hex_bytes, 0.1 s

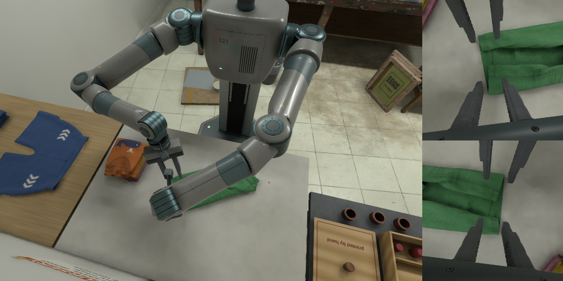R -162 809 334, 13 95 -27, -96 5 -26, 36. L -132 809 233, -3 95 30, 96 -5 26, 36. Base. Camera 875, -2 85 52, 100 2 0

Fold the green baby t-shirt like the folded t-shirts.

7E781A861829801809B817E87F98547D87FD7F4B75800800800
